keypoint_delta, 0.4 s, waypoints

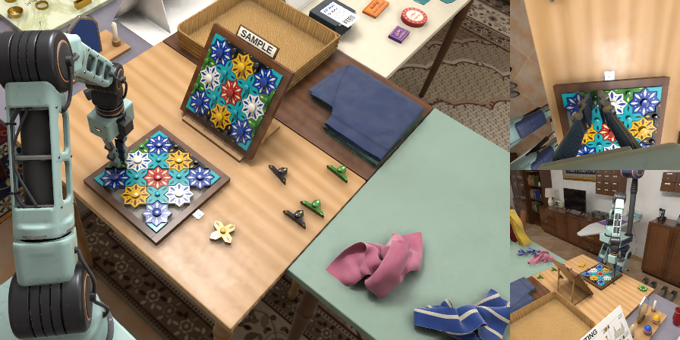R -247 1092 835, -1 100 0, 49 0 87, 13. Base. Camera 1142, 8 80 60, 100 -9 0

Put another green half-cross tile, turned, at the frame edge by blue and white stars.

R500505500502500504498500496 B500500500
